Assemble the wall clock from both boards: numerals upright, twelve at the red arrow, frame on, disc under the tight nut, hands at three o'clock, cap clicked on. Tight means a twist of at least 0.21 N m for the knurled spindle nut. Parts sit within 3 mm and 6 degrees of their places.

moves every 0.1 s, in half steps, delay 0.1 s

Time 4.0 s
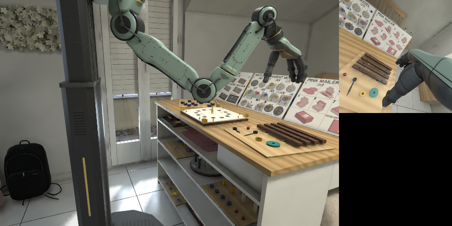C515 R615520464500600500598500519115t519487648i527625649m505626650r484626645e536532463

hold
Rm500498500
Ri497500500m500477498r500488501
Ri495500500m501448482r500451492
Ri493500499m502437455r502430465
Rm502456450r503442438
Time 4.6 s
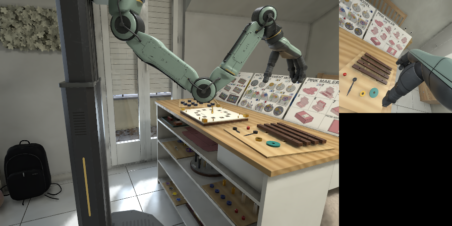C515 R615520464500600500598500519097t519487648i523624649m506583639r483589642e536532463

Rm502482466r503475446
Rr501496472
Rm500498492r500500492
Rm500499494
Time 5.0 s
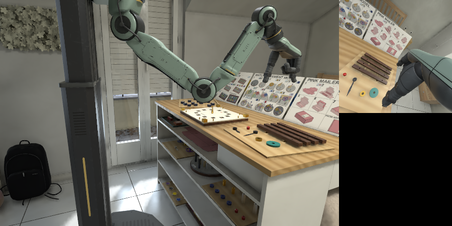C515 R615520464500600500598500519081t520487647i520621650m508553595r487549581e536532463

R500502500m500500496
Re494496502
Re488492502
Re484488503
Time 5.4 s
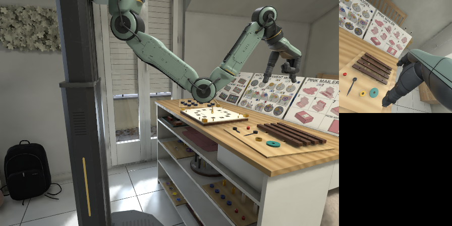C515 R615521464500600500598500519080t520487647i520621650m508553589r487548580e535531463

Re484488503
Re486490502
R500498500e490492501
Re494494502
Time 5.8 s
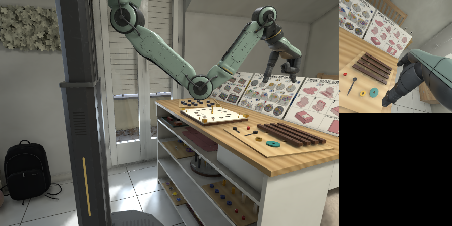C515 R615521464500600500598500519080t520487647i520621650m508553589r487548580e532528464

hold
hold
R500500500
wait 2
R486506515501500496500t500503501i500497500
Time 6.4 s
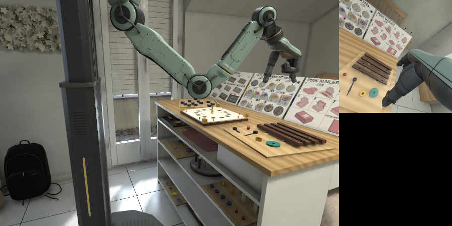C515 R615521464500600500598500519080t520487647i520621650m508553589r487548580e531528464

R470516532503500491500t500507501i500494500
R452528555505500490500t500509501i500492500
R439536572506500492500t500510500i500493499
R431542581502500493500t500510500i500493499
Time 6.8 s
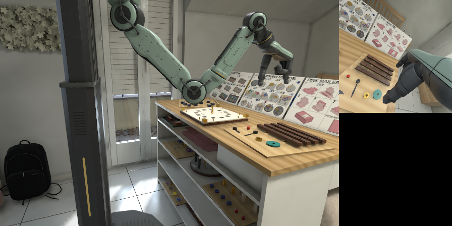C515 R608525473506600503598493519067t520496649i520612650m508553589r487548580e521539470

R430544583498500494500t500510500i500492500
R429544586497500497500t500511500i500491500
R429544586t500511500i500490500
R431544585t500511500i500489500
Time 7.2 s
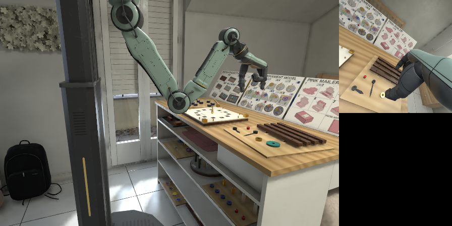C515 R592535492511599501598489519049t520509649i520601650m508553589r487548580e504551480

R431542585502498506500t500510500i500489500
R431542585501498508500t500510500i500489500
R432544584499500509500t500509500i500495500
R433544586497500511500t500504500
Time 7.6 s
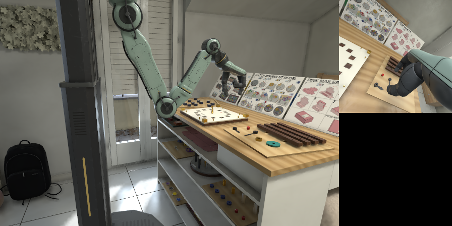C515 R577544510508600501598492519029t520522649i520587650m508553589r487548580e490556487

R433544586499500515500t500505499i500492499m500500499r500500499
R434542582t500499500i500498500m500500501r500501500
R436538575t500502500i500499500m500500501
R450530560t500506499i500495499m500500499r500500499
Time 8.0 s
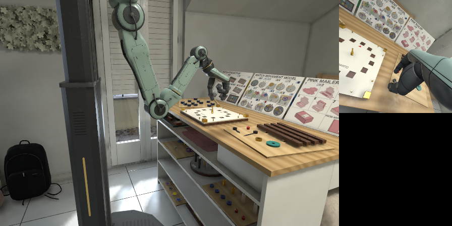C515 R562554529501600500598499519023t520526649i520583650m508552589r487549580e479559491

R467520540t501514497i502486497m500500496r500500496
R485510519t500501500i500501500m500500501r500499500
R495502506501498502500t499496501m500500502r500500502
R500500500
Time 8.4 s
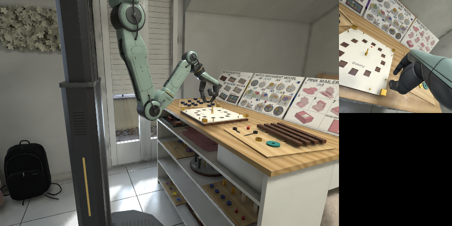C515 R555557536501600500598499519013t520533647i521579649m508552589r487548578e475560491

Rt500497501
hold
B496500504
B488500512
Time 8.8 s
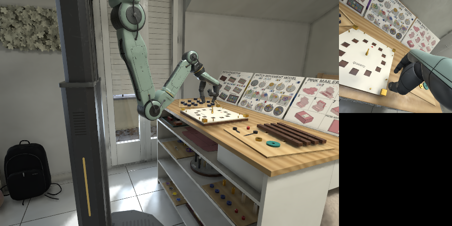C515 R555557536500600500598500520021t519528649i520583650m508552589r487549580e475560491

B480500520
B472499528
B464499536
R496498501 B458498541
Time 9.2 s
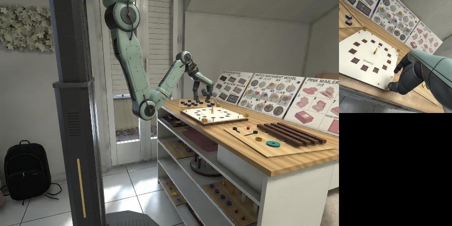C515 R541557542500600500596500527021t519528649i520584650m508552589r487549580e462560491

B452498547
R498500501 B447498552
B443497555
B441497559
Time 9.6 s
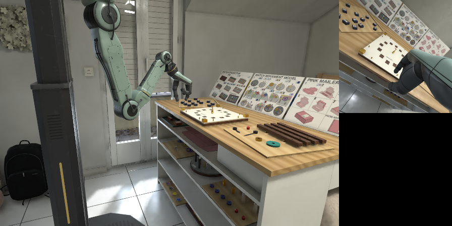C515 R508557552500600500591500540021t519528649i520584650m508552589r487549580e437560489

B439497560
B438496561
B439496561
B441497557
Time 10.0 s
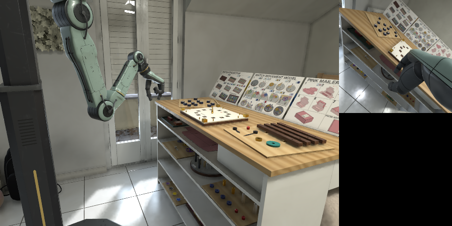C515 R466557556500600500582500557021t519528649i520584650m508552589r487549580e408560481

B444497553
B447497551
B453498546
B459498539
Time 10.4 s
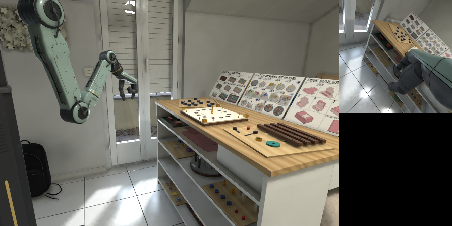C515 R429557553500600500572500570021t519528649i520584650m508552589r487549580e385560470

B465498534
B473499526
R504500501 B481499517
B489499510
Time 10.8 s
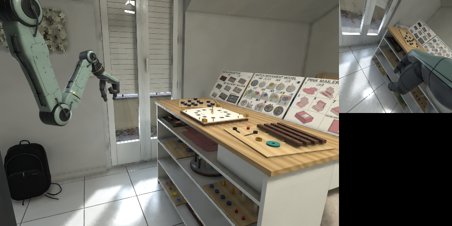C515 R408557548500600500565500576021t519528649i520584650m508552589r487549580e373560463

R504502501 B498499506
R503502501 B506499508
B515500517
B523500528
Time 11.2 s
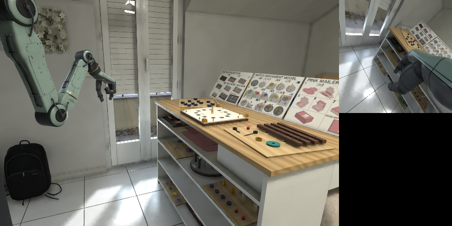C515 R406557549500600500563500577021t519528649i520584650m508552589r487549580e374560465

B530500537
R499502504 B537501546
B544502553
B550502558
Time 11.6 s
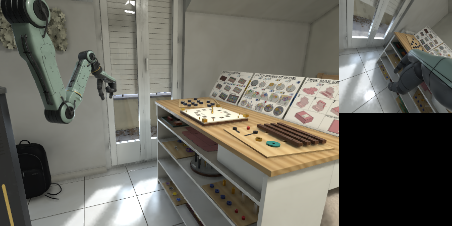C515 R400557566500600500554500584021t519528649i520584650m508552589r487549580e378560480

B554503562
B556504566
R498500501 B558504567
B560504566
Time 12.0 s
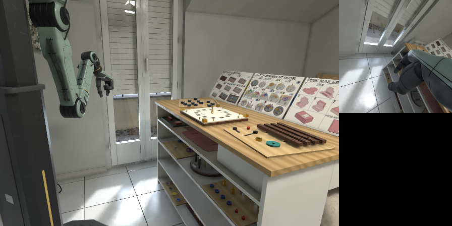C515 R387557592500600500538500593021t519528649i520584650m508552589r487549580e381560503

B559504566
B557504564
B554504560
B550503554
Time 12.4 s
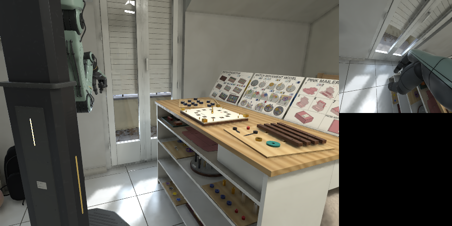C515 R368557616500600500519500598021t519528649i520584650m508552589r487549580e380560528

B545503547
B539502541
B532502534
R501498497 B524502526
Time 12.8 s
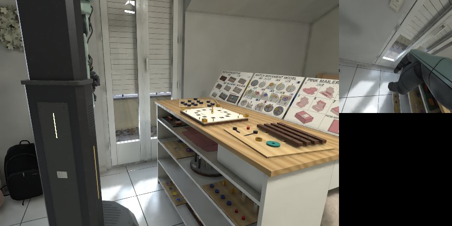C515 R352557632500600500505500600021t519528649i520584650m508552589r487549580e376560545

B516501516
R503498497 B508501506
B503501499
B503501493
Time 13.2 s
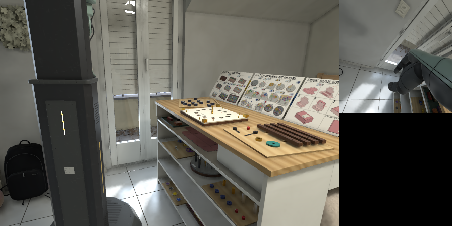C515 R346557636500600500500500600021t519528649i520584650m508552589r487549580e375560549

B506501487
B509501481
B512501475
B515501468
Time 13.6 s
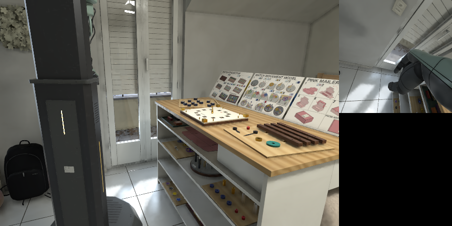C515 R352557641500600500505500600021t519528649i520584650m508552589r487549580e377560553

R502500499 B518500461
R503500501 B520500455
B522500451
B525500446
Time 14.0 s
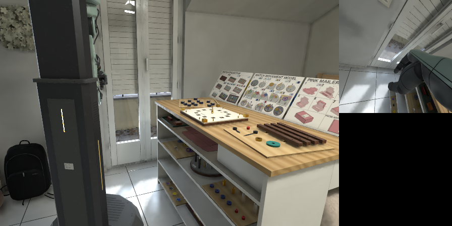C515 R367557651500600500516500599021t519528649i520584650m508552589r487549580e383560562

B527499440
R502500499500502500500 B529499434
B531498432
B532498429
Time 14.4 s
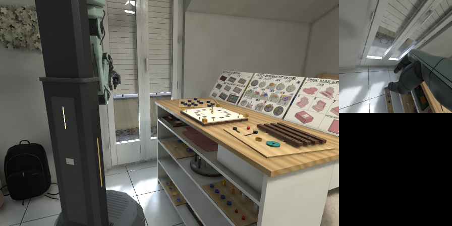C515 R392557664500600500532500595021t520528649i520584650m508552589r487549580e394560574

B533498428
B534497426
B534497425
B535497426
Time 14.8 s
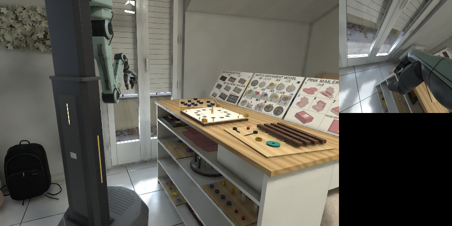C515 R426557673500600500552500586021t520528649i520584650m508552589r487549580e409560585

B535497428
B534497428
B534497430
B533497432
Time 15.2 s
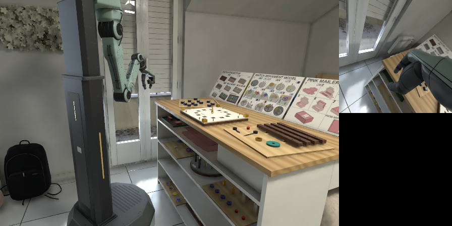C515 R462557675500600500569500573021t520528649i520584650m508552589r487549580e426560593

B532497436
B531497439
B529497443
B527498448
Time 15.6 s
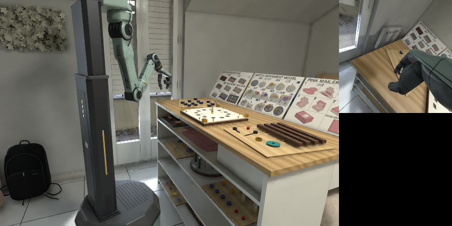C515 R495557670500600500582500558021t520528649i520584650m508552589r487549580e443560597

B525498453
B523498456
B520498460
B517498466
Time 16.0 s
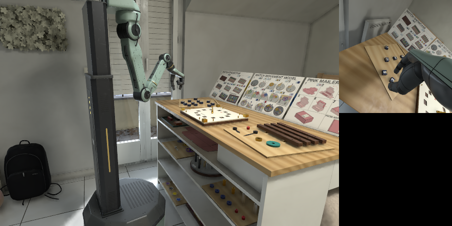C515 R519557663500600500589500545021t520528649i520584650m508552589r487549580e456560597

R498498501 B515498472
B512499477
B509499482
R499500503500498500500 B506499487
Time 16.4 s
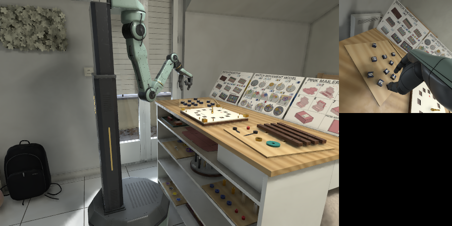C515 R532557657500600500593500537021t520528649i520584650m508552589r487549580e463560597

B504499492
hold
hold
hold
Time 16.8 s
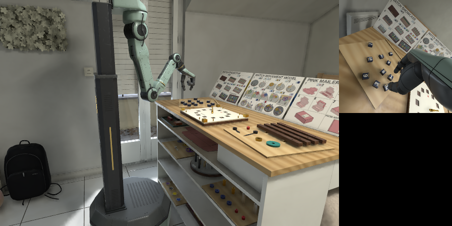C515 R535557656500600500593500537021t520528649i520584650m508552589r487549580e465560597

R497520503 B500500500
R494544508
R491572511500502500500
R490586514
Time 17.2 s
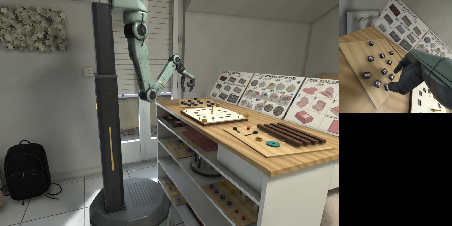C515 R534564657500600500593500536021t520528649i520584650m508552589r487549580e460561594

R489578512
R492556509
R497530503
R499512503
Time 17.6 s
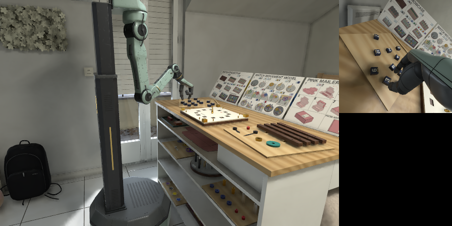C515 R532579659499600500593501536021t520528649i520584650m508552590r487549580e455562588

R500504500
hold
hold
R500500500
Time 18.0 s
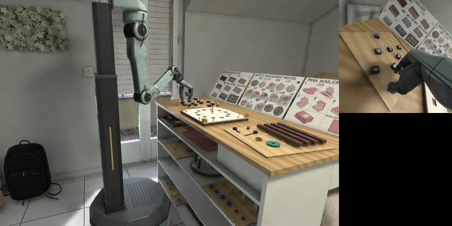C515 R532580660500600500593500536021t520528649i520584650m508552589r487549580e454562588

hold
hold
R499500496499486498500
R498500492500468500500
R496498487500452500500
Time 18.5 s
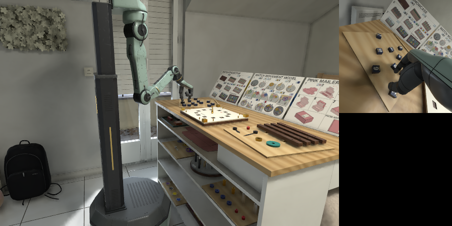C515 R532580659500600500589500546021t520528649i520584650m508552589r487549580e453562587

R497498484500440500500
R497498484500434500500
R495498485501432502500
R495500483501430502500
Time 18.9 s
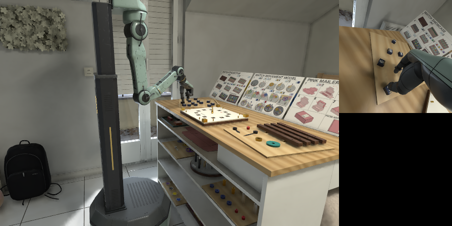C515 R531579655500600500557500582021t520528649i520584650m508552589r487549580e455562586

R496500482501426502500
R496498480501424502500
R496498480500422500500
R496500480498420501500
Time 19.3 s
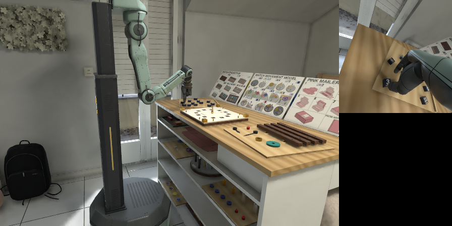C515 R530579651501600501502499600021t520528649i520584650m508552589r487549580e464561588

R497498484499432503500
R498498488499452503500
R498502494499474503500
R497504499499490503500
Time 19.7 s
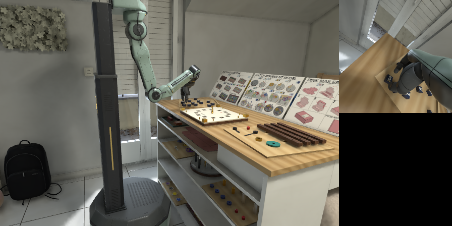C515 R529579649501600501465499594021t520528649i520584650m508552589r487549580e473559591

hold
R500502500
hold
hold
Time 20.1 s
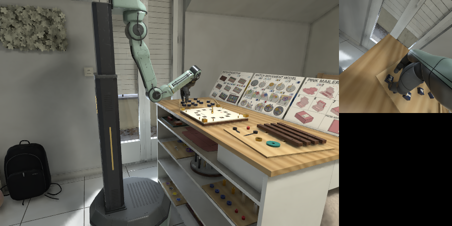C515 R529580649500600501464500593021t520528649i520584650m508552589r487549580e473559592

hold
R499516503498502501500
R497530503498504501500t500503500i500499500
R497532503t500507500i500496500
R498524501i500493501
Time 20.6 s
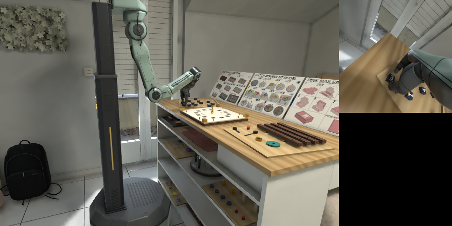C515 R529584649500600499465500594019t520529649i520583650m508552589r487549580e471559591

R499514498t500506500i500496500
Rt500505500i501495500
R500500500t500501499
Rt500505498i501491498m500500498r500500498
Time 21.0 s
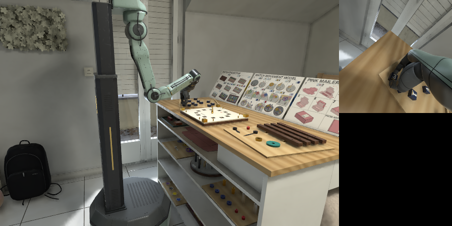C515 R529586649500600500465500594010t520536649i521578651m508552589r487549580e470559591

Rt501510497i502487496m500499496r500500496
Rt501512497i501487496
R500496500t501513497m500500496r500500496
R500480500m500500496r500500497
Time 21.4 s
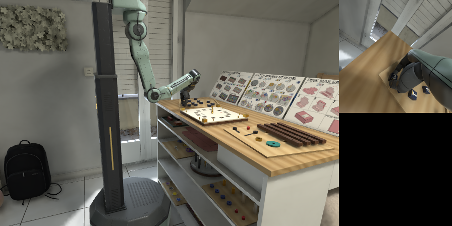C515 R528586649500600500465500594009t520535648i521575650m508552586r487549576e470559591

R503460495502502499500m500500496r500500497
R513450475506512500500m500500496r500501497
R526448450510524499500
R538454423508534499500m500500496r500501497
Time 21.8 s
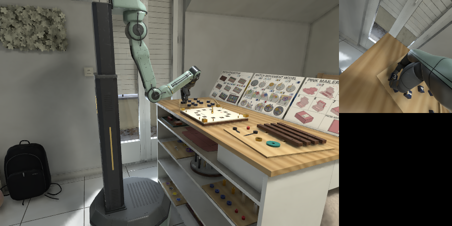C515 R531577646500600503472497596009t519536649i521575650m508552581r487549572e472559589

R549464405504542501500
R555474396499548503500m500501497r500501497
R559482395495550504500
R558486393493550504500
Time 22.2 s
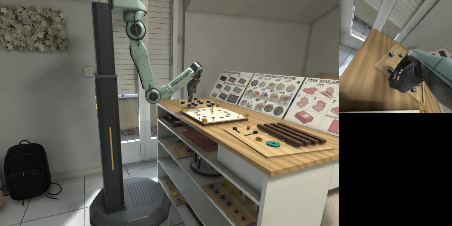C515 R541570625501600506504494600009t519536649i521575650m508553577r486551569e472559583

R558486391493552504500
R558486391494552502500
R560486393494550500500
R560490393494550500500
